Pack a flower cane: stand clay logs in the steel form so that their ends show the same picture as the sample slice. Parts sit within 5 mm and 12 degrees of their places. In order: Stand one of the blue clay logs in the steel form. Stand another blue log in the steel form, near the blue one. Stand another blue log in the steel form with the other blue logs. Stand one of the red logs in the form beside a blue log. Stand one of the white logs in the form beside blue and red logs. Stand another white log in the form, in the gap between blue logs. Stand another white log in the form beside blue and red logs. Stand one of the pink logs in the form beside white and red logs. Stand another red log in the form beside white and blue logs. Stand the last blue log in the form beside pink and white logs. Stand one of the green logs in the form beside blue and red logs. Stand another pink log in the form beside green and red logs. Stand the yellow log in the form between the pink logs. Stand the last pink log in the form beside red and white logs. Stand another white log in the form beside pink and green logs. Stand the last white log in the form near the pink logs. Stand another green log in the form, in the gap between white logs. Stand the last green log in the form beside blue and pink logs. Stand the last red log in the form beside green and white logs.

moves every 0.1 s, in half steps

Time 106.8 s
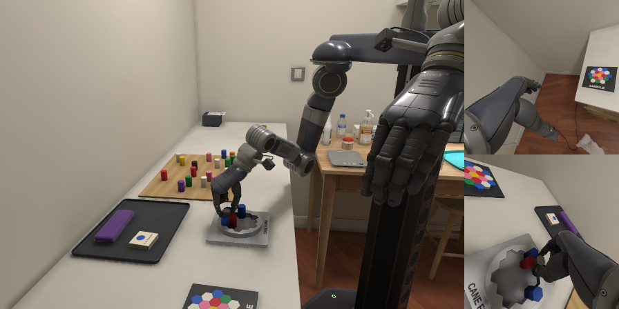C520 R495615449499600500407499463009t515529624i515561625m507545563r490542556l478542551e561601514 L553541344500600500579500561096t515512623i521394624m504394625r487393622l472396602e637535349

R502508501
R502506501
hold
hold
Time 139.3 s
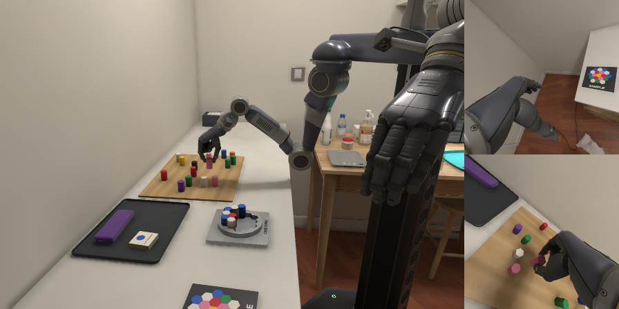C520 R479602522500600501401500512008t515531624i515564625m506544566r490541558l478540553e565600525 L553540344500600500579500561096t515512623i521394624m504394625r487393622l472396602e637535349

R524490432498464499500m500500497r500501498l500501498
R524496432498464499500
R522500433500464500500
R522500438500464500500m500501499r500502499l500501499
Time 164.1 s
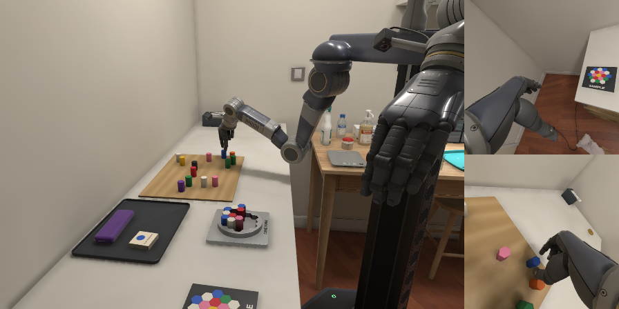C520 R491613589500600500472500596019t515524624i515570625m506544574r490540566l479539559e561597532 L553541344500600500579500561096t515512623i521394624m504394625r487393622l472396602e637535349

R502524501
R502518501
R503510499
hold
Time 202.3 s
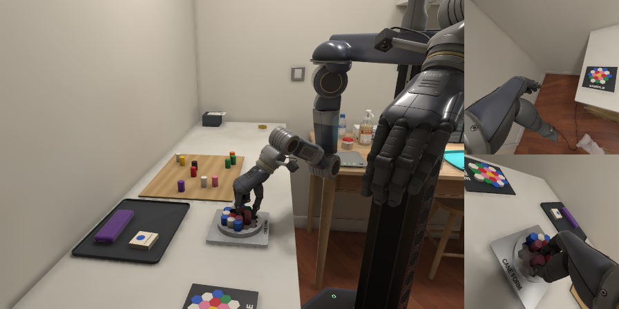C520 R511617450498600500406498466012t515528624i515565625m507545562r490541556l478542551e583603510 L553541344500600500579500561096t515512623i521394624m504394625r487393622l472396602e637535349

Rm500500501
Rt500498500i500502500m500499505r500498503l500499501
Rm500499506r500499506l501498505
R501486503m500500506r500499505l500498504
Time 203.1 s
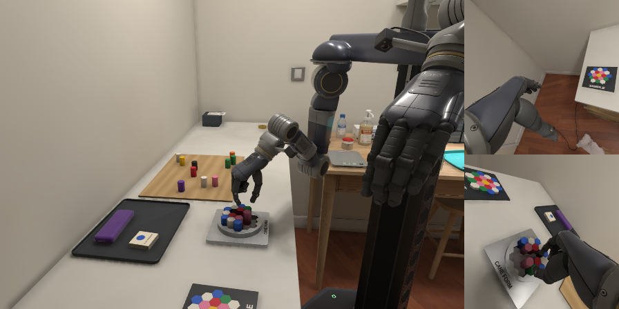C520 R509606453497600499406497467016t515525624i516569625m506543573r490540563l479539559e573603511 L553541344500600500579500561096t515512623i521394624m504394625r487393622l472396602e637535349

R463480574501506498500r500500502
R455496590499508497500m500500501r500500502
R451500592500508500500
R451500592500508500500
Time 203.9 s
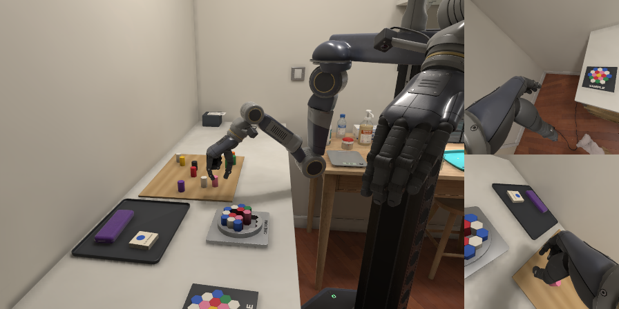C520 R487605492499600499402499478016t515525624i516569625m506543574r490540566l478539560e571603514 L553541344500600500579500561096t515512623i521394624m504394625r487393622l472396602e637535349

R452500591502510501500
R454498592502510501500
R454498592500510500500
R452498591500510500500
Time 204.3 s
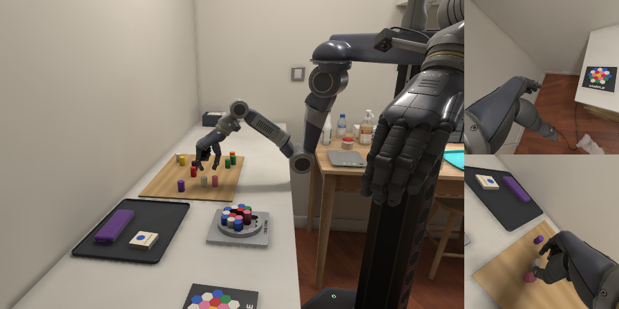C520 R477605512499600500401499485016t515525624i516569625m506543574r490540566l478539560e564601520 L553541344500600500579500561096t515512623i521394624m504394625r487393622l472396602e637535349

R452500591500510500500e465482542
R452500591500508500500
R454498592500508500500
R454498592500510500500
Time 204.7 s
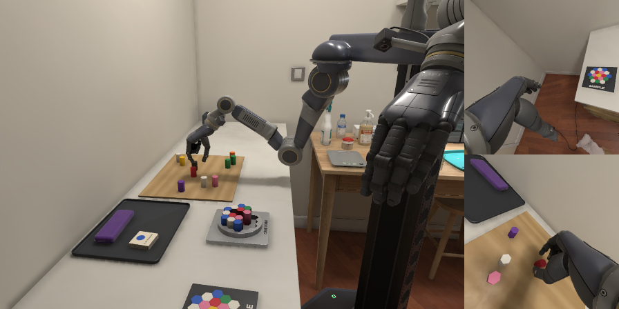C520 R466605532500600500400500492016t515525624i516569625m506543574r490540566l478539560e556597529 L553541344500600500579500561096t515512623i521394624m504394625r487393622l472396602e637535349

R452498591502510501500
R452498591502508501500
R453498589500508500500
R456498588502508501500e466462540
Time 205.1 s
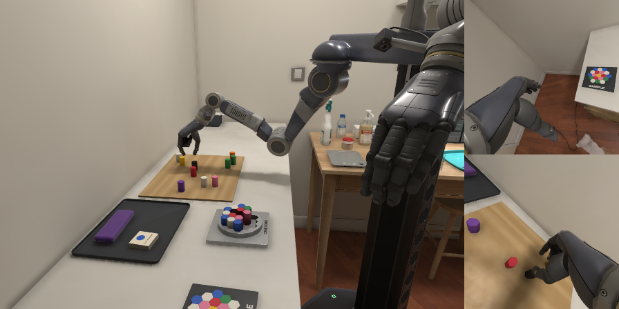C520 R455605552501600500400501498016t515525624i516569625m506543574r490540566l478539560e548590537 L553541344500600500579500561096t515512623i521394624m504394625r487393622l472396602e637535349

R457498584501506503500
R463502574501506503500
R471508558502506501500
R480514537
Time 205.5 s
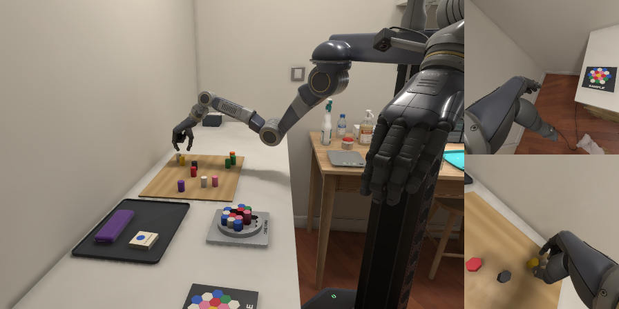C520 R447606567500600500400500503016t515525624i516569625m506543574r490540566l478539560e541582544 L553540344500600500579500561096t515512623i521394624m504394625r487393622l472396602e637535349

R491520518
R498518506
hold
hold
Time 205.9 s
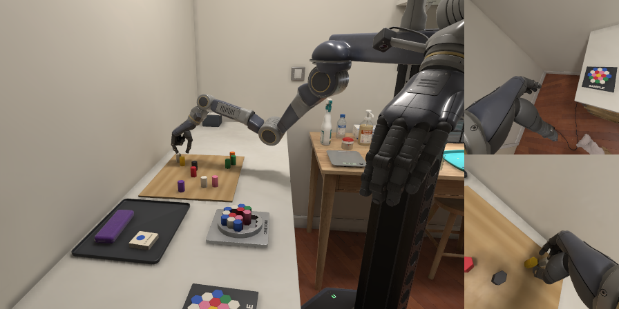C520 R446609568500600500400500502016t515525624i516569625m506543574r490540566l478539560e540581544 L553541344500600500579500561096t515512623i521394624m504394625r487393622l472396602e637535349

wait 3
R503498499
R504498498
hold
R504498498
hold
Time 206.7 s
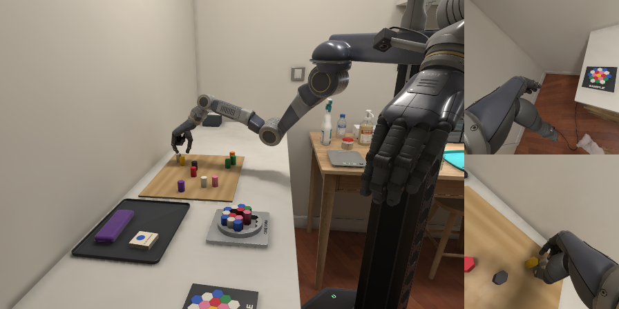C520 R446609568500600500400500503016t515525624i516569625m506543574r490540566l478539560e541581544 L553541344500600500579500561096t515512623i521394624m504394625r487393622l472396602e637535349

hold
R500510500500502500500t500498500i500502500
R499522502
R500528500500502500500
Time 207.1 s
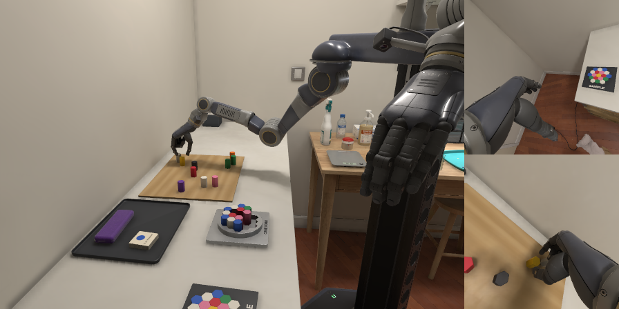C520 R446613568500600500400500504019t515524624i516570625m506543574r490540566l478539560e541582543 L553541344500600500579500561096t515512623i521394624m504394625r487393622l472396602e637535349

R500526500i499500500
R503522499
R503518499
R503510499
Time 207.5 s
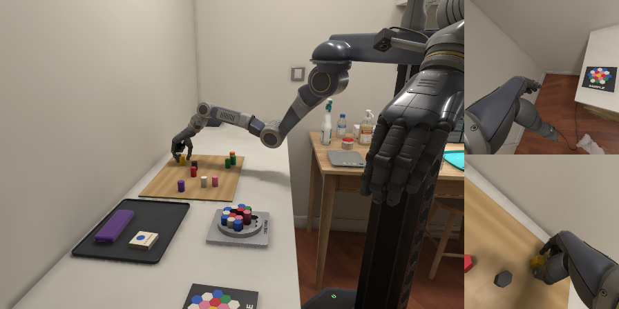C520 R445618568500600500400500504019t515523624i515570625m506543574r490540566l478539560e542583542 L553541344500600500579500561096t515512623i521394624m504394625r487393622l472396602e637535349

hold
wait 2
Rt500504500i500494500
hold
Rt500504500i500494500
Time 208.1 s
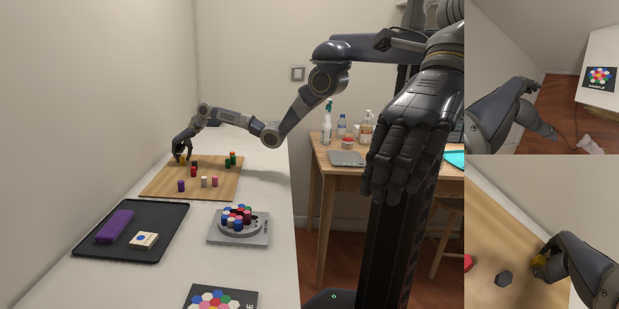C520 R446618568500600500400500504014t515526624i515566626m506543574r490540566l478539560e542583542 L553541344500600500579500561096t515512623i521394624m504394625r487393622l472396602e637535349

Rt500503500i501494500
Rt500503500i501494500
Rt500503500i501494500
Ri500496499
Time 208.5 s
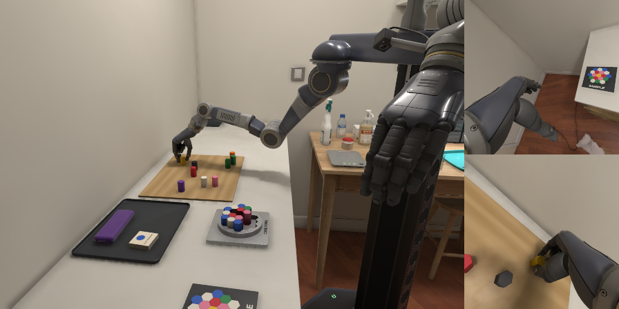C520 R445618568500600500400500504010t515528624i516562626m506543574r490540566l478539560e542583542 L553541344500600500579500561096t515512623i521394624m504394625r487393622l472396602e637535349

Rt501507498i501493497m500500498r500501498l501500498
Rt501512497i502489496m500500497r500500497
Rm500500497r500500497l501500497
R502488501t501512497i502489497m500500497r500500497
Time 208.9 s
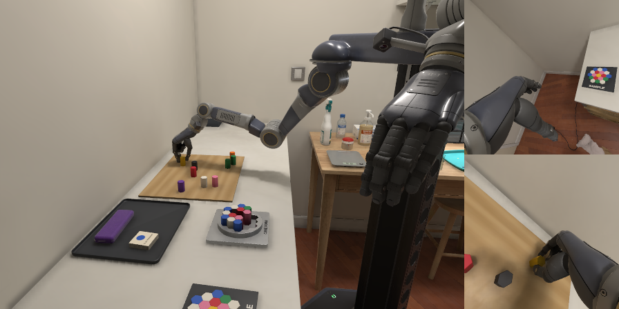C520 R446618568500600500400500504009t515529624i516561625m506543572r490540563l479539557e542583542 L553541344500600500579500561096t515512623i521394624m504394625r487393622l472396602e637535349

R503468499m500500497r500500497l501500498
R504446498m500500497r500500497l500500498
R504430498500502500500
R513432480500504500500i501488496m500500497r500501497l500500498
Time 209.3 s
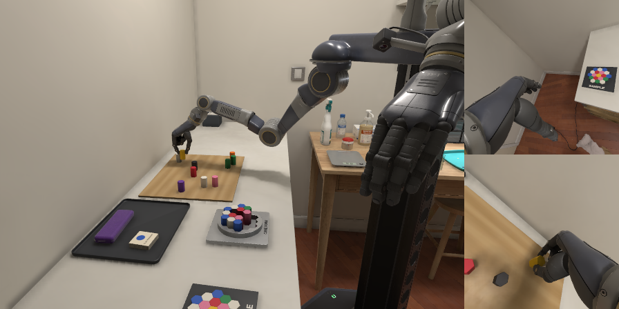C520 R446608568500600500400500505009t515529624i516561626m507544568r490540560l479539555e540581543 L553541344500600500579500561096t515512623i521394624m504394625r487393622l472396602e637535349

R530452443500508500500e517518489
R543476416500510500500m500500497r500501498l500501498
R547490407500512500500
R548498405498514499500m500500497r499501499l500501498
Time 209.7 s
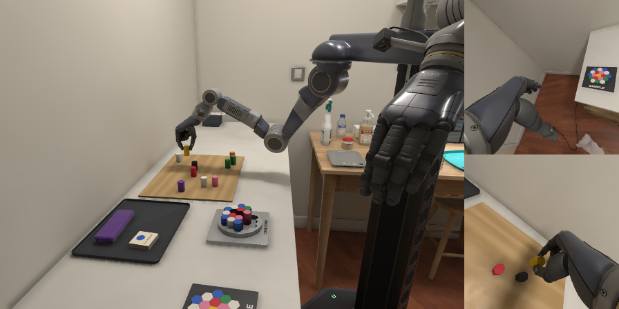C520 R454601552499600501401499512009t515529624i516561626m507544565r490541557l478540553e546588538 L553541344500600500579500561096t515512623i521394624m504394625r487393622l472396602e637535349

R548500405498514499500
R548500405499514497500
R549500403499514497500m500501499r500501499l500501499
R549500403500514500500e525522466
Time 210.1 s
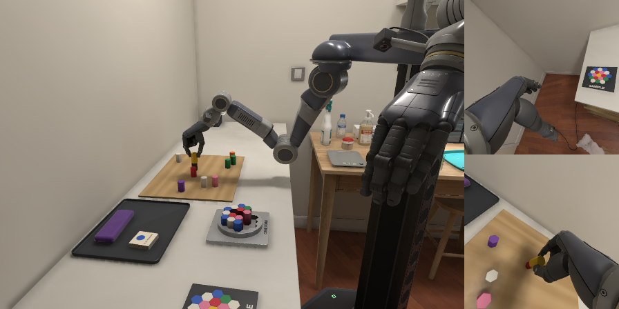C520 R464601531500600500403500523009t515529624i516561626m507544563r490542557l478541551e552595528 L553541344500600500579500561096t515512623i521394624m504394625r487393622l472396602e637535349

R549500403500514500500
R548500405498516499500
R548500405499516497500
R548500405499516497500
